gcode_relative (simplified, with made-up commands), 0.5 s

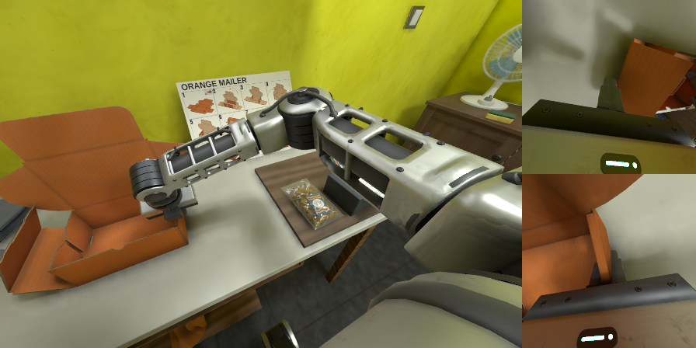R 489 33 27, 41 -2 -91, -3 -100 0, 9. L 479 359 78, -1 -33 -95, -2 -95 33, 0. Base. Head -26 42. Camera 114 -36 440, 67 -32 -67, -43 -90 0

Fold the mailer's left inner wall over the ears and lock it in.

T1 G91 G1 X0.0 Y0.0 Z0.0 A0.0 B0.0 C0.0 S0.0
T2 G91 G1 X-0.9 Y-43.9 Z11.4 A-17.9 B0.0 C0.1 S58.2
